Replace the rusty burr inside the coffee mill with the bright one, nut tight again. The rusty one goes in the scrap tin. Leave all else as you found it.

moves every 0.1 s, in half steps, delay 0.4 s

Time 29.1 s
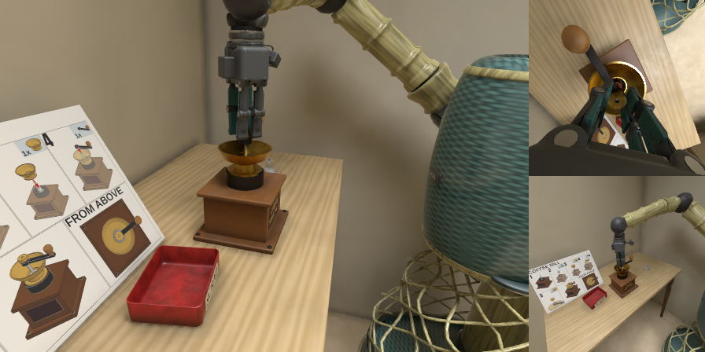C523 R493541405499600500557500418025e545469512

R502498505500388500500e474550512
R500498504501392498500e476546508
R500498504502394501500e479542505
R500498504500394500500
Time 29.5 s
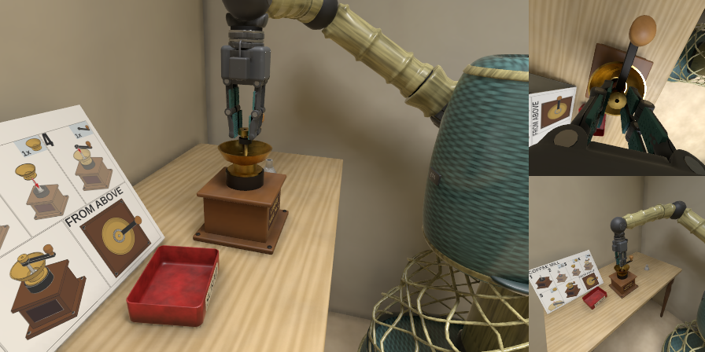C523 R493541404500600500599500487025e539479516

R500498504500394500500e481540502
R500498504500394500500
R498498504500394500500e484538501
R498498504502394501500e484540501
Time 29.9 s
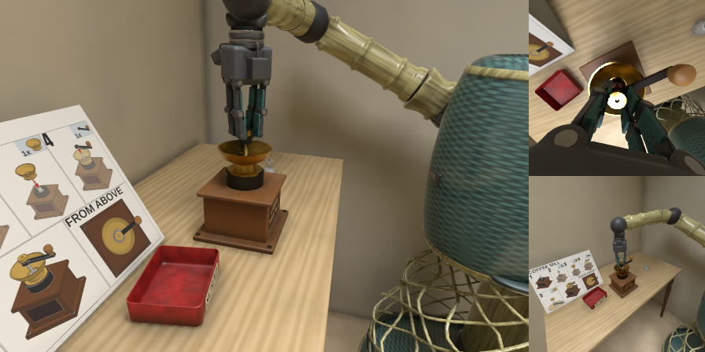C523 R493541404500600500578500563025e534489518

R499498502500394500500
R499498502500422500500e491524500
R499498502500466500500
R499498502500492500500
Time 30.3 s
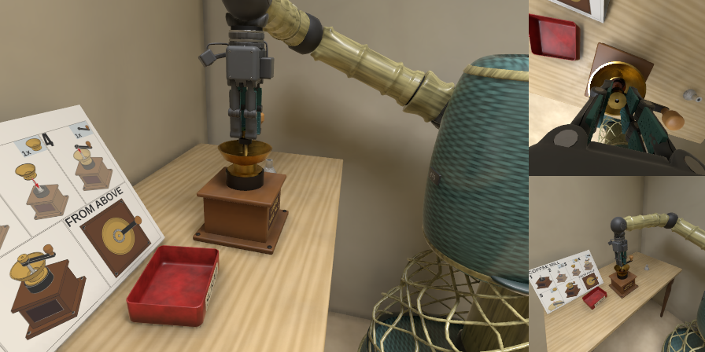C523 R493541405500600500509500600025e530497518

hold
R499498502500500500511
R499498502500510500500
R499498502500526500500
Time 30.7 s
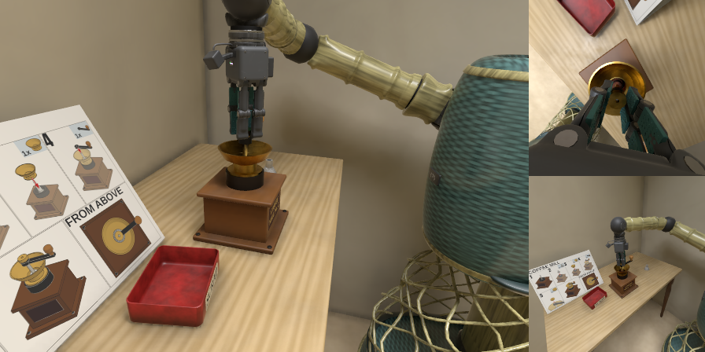C523 R493541405501600500456500590025e528503518

R501500498502552501500e506482501
R501500498502582501500e509476500
R501500498500600500500
R502498501500604500500e517464502
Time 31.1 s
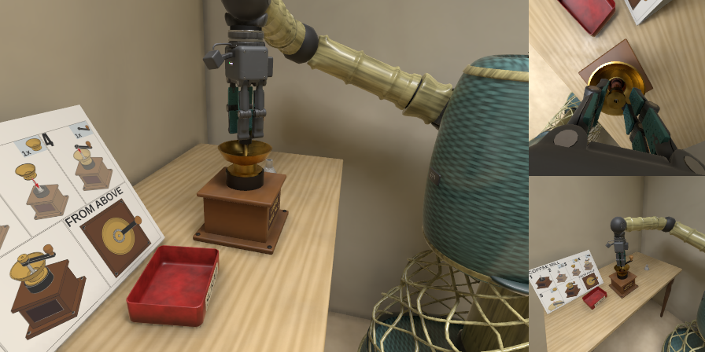C523 R493541405501600500458500591036e528503518

R500498500499606502500e515466501
R500500500500606500500
R500500500500608500500e520458496
R503498499500606500500e518464495
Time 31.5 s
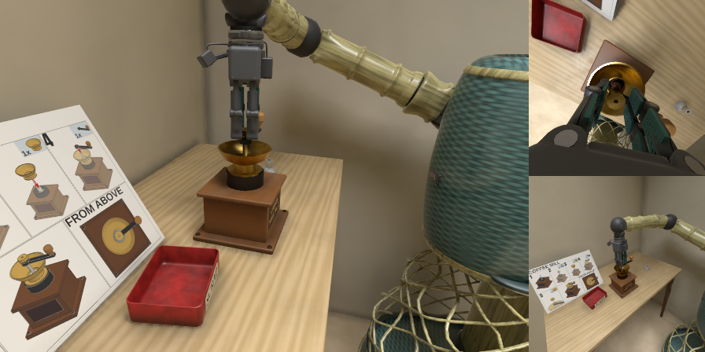C523 R493541405500600501511499599036e530497518

R500498500500606500500
R500498500500606500500e521458493
R501498498500608500500
R500500500500610500500e524456487
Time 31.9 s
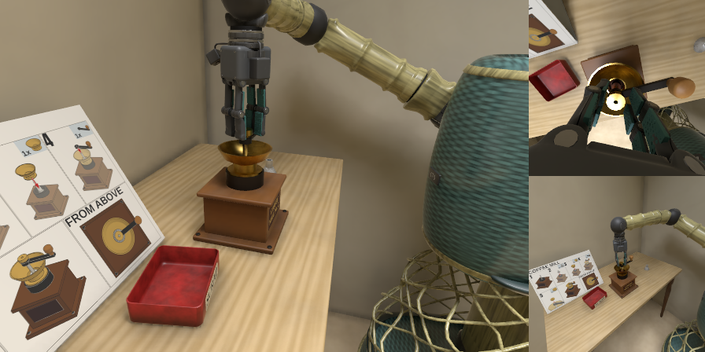C523 R493541405500600500579500561036e534489518

R500498500500610500500e526456488
R503500499500610500500e528454485
R500500500500612500500
R500498500500610500500e533450478
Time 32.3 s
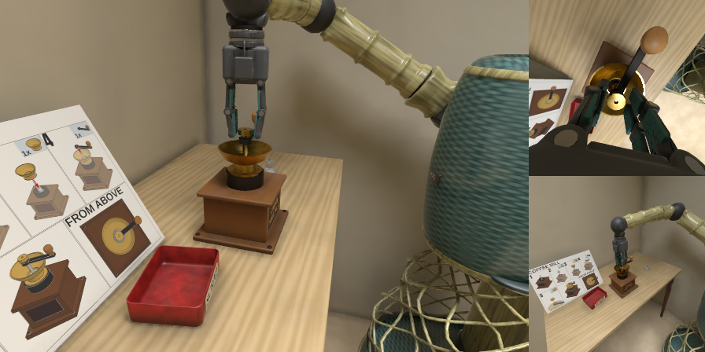C523 R493541405500600500599500485036e539479516

R500498500500610500500e532452476
R500500500500612500500e536452473
R501498498500610500500
R501498498500610500500e540450464
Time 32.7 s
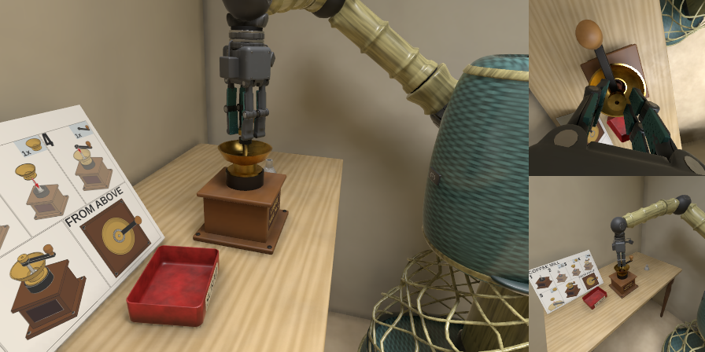C523 R493541405500600500555500417036e545469512

R500498500500610500500
R499500502500612500500e544452457
R503498499502610501500
R503498499500610500500e546454447
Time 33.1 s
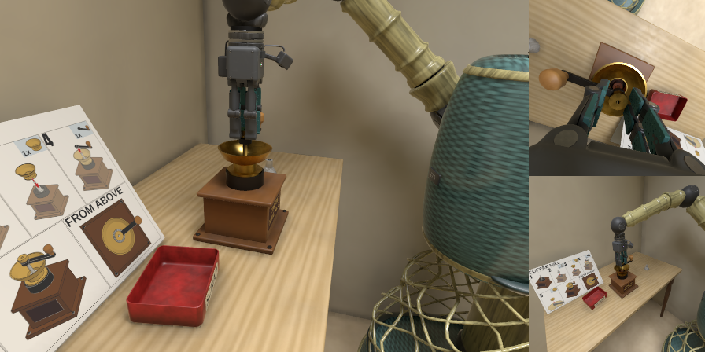C523 R493541405500600500476500403036e553458506

R501498498500610500500e546460447
R499500502500610500500
R500500500500596500500e544468442
R501498498502554501500
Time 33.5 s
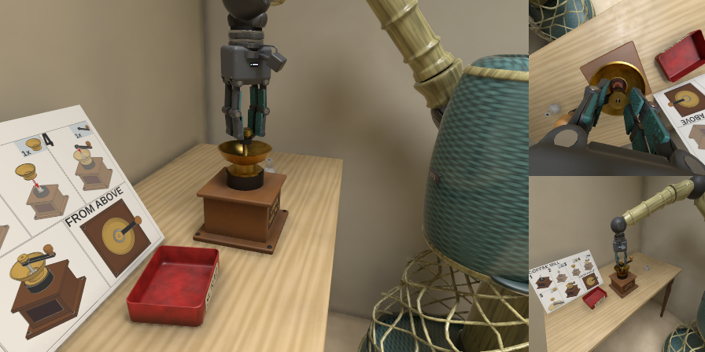C523 R493541405500600500412500453036e563447496

hold
hold
hold
hold
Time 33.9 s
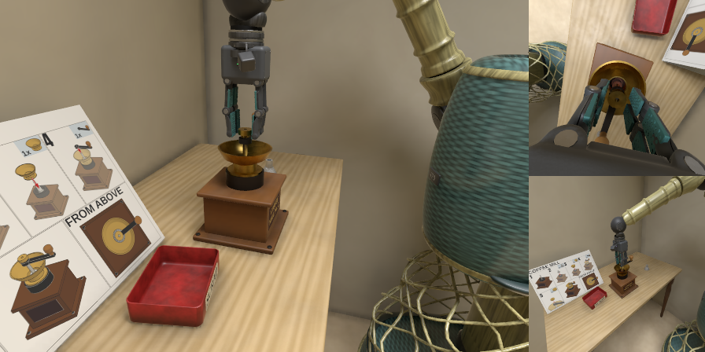C523 R493541405500600500405500530036e573439484

R500500500500484500481
R500500500497464501500
R500500500497432501500e467524548
R501500503500406500500e451536563
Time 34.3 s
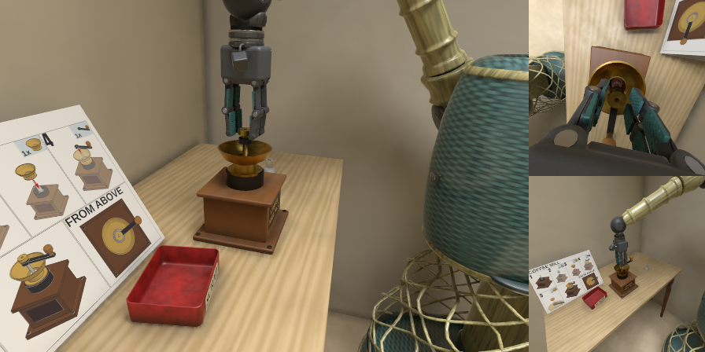C523 R493541405500600501407500537036e574438482

R502500501500392500500
R502498501500388500500e447548561
R502498501500388500500
R502498501500388500500e452552552
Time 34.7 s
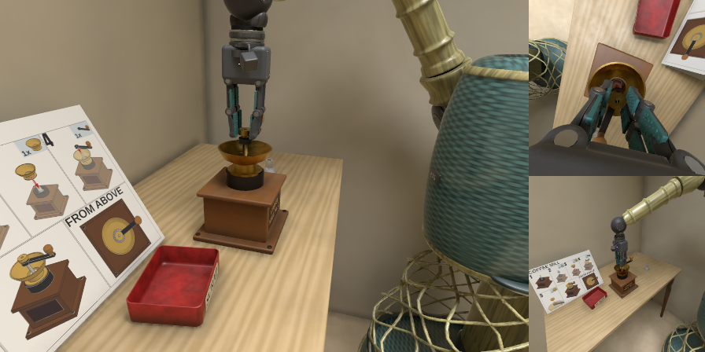C523 R493541405500600500400500510026e570441487

R502498501500388500500
R504498502501390498500e455554542
R504498502500388500500
R504498502500388500500e459556533
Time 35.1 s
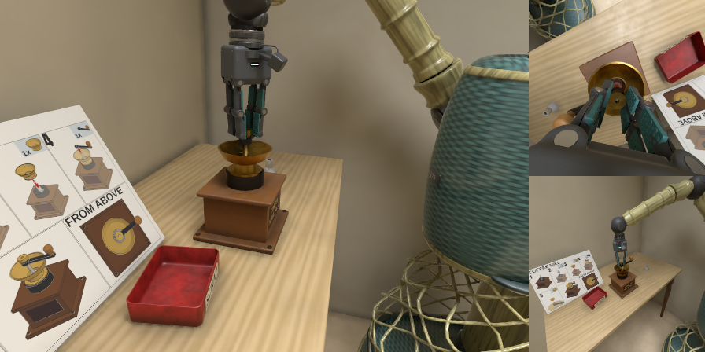C523 R493541405500600500425500434025e560450500

R503498504500390500500
R503498504501390498500e465554525
R503498504502388501500e465554521
R503498504500388500500
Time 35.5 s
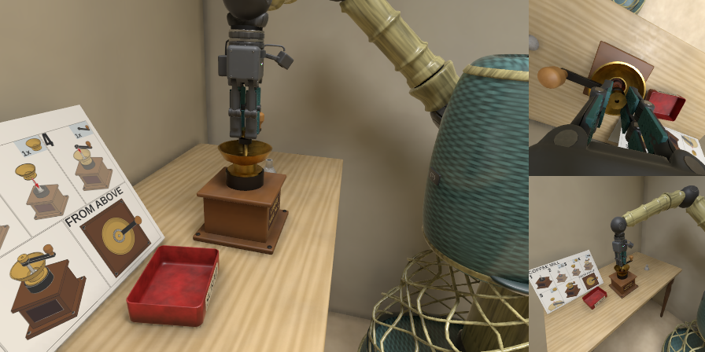C523 R493541405500600500488500401025e551461509

R503498504500390500500e470548516
R503498504502390501500e471550514
R501498503502392501500
R501498503500394500500e478544509
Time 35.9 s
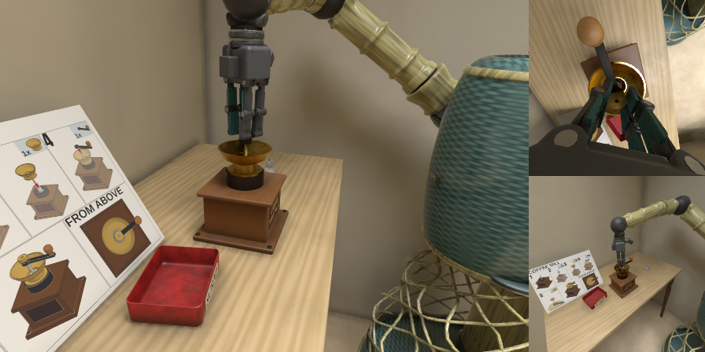C523 R493541405500600500573500432025e543473514

R501498503500394500500
R501498503500394500500e480542508
R501498503499396502500e480544508
R501498503499394502500e482542505
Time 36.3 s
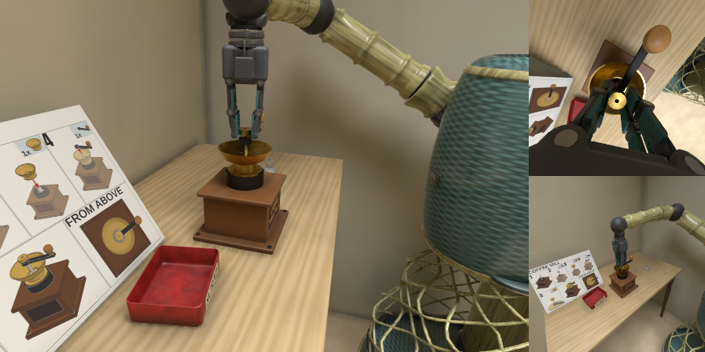C523 R493541404500600500600500507025e537482517

R501498503499394502500e485538504
R501498503499394502500e485538504
R501498503500396500500
R499498502500396500500e487534500
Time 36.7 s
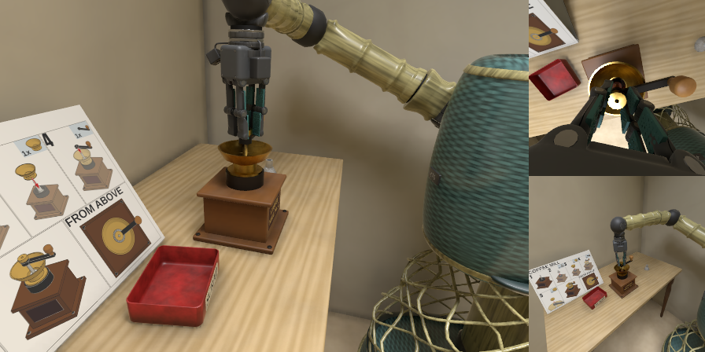C523 R493541405500600500565500576025e532492518

R499498502500418500500
R499498502500460500500
hold
hold
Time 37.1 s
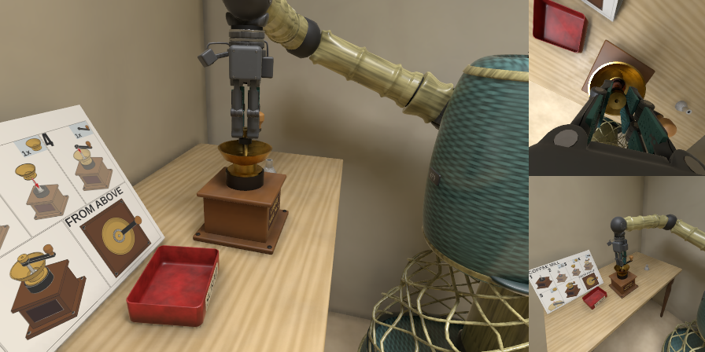C523 R493541405500600500492500600025e529499518

R500498500500516500511
R500498500500536500500e504492502
R502498501500566500500e505486503
R500500500500592500500
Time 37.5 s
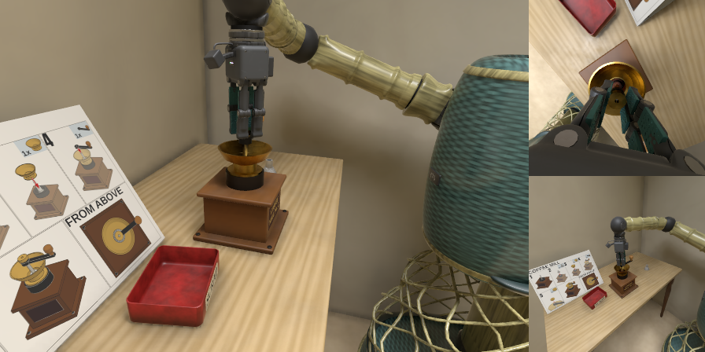C523 R493541405500600500455500589025e528503518

R500500500500604500500e515464501
R503498499500604500500e515466501
R500500500500606500500e516464499
R500498500500606500500e517462497
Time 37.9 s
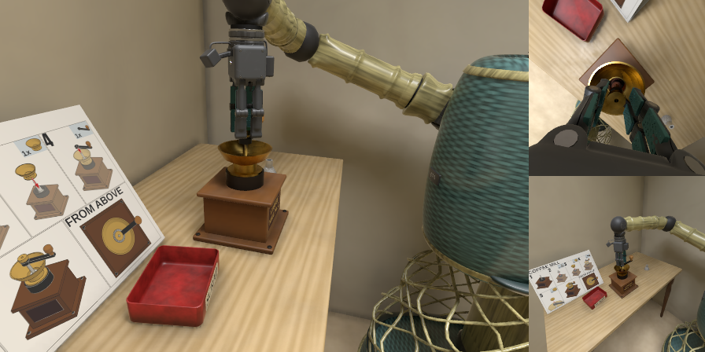C523 R493540405500600500481500598036e529501518

R500498500500606500500
R500500500500604500500e520460496
R500498500500606500500e520462496
R501500498500608500500e521458493
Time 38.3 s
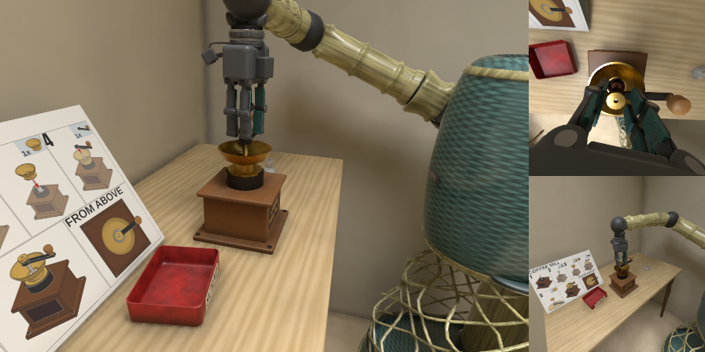C523 R493541405500600500556500583036e532493518

R501498498500612500500e525454490
R503498499500610500500
R500500500500610500500e529452487
R500498500500612500500e527456486
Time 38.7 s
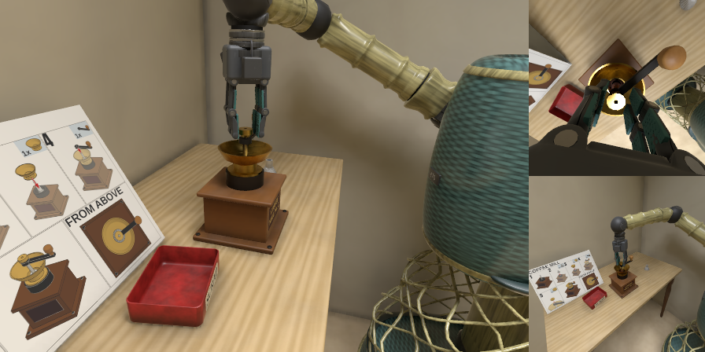C523 R493541405500600500596500528036e536484517

R500500500498610499500
R500500500500610500500e532450480
R502498501500610500500
R501498498500610500500e537450471
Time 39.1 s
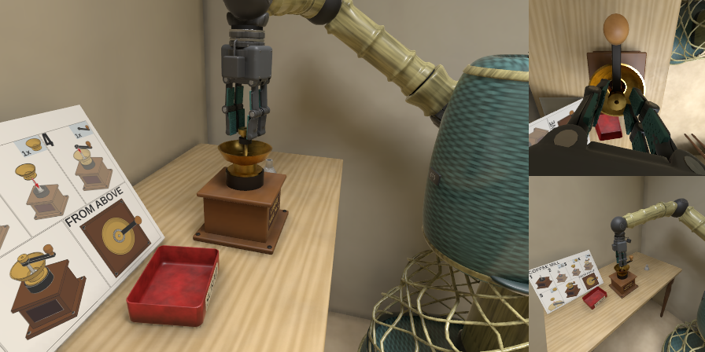C523 R493541405500600500580500439036e542474514

R500498500500610500500
R500498500500612500500e540450464
R500498500500612500500
R500500500500610500500e544452457
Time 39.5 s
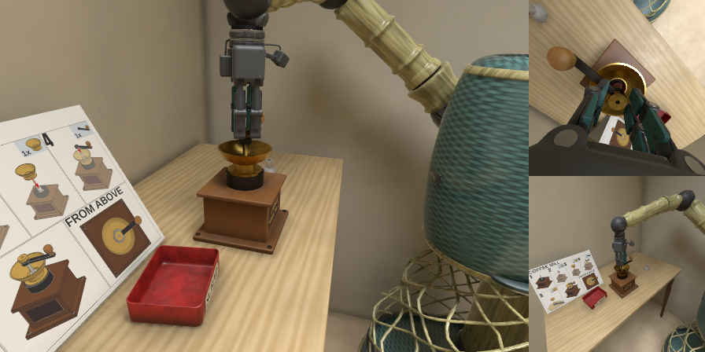C523 R493541405500600500509500400036e549463510

R501500498500608500500
R500500500500612500500e548456448
R500498500500612500500
R500498500500610500500e551460438
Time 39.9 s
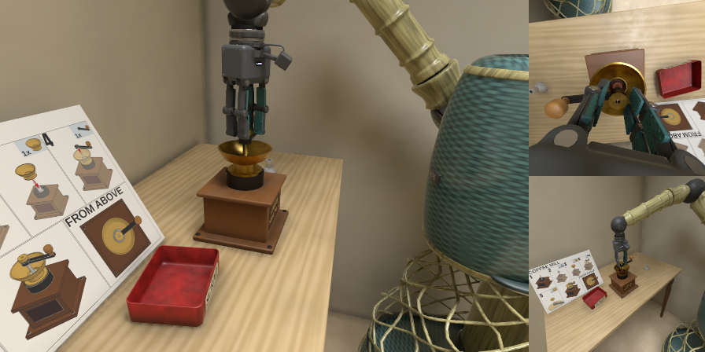C523 R493541405500600500432500427036e558452502

R500498500500582500500
R500500500500536500500
hold
hold
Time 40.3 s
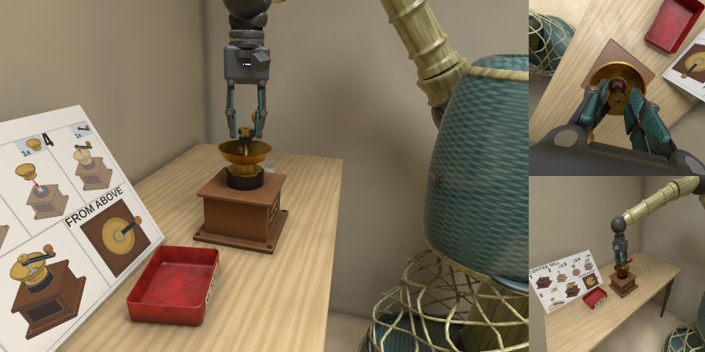C523 R493541405500600500400500501036e568442490

R503498499
hold
hold
R503498499
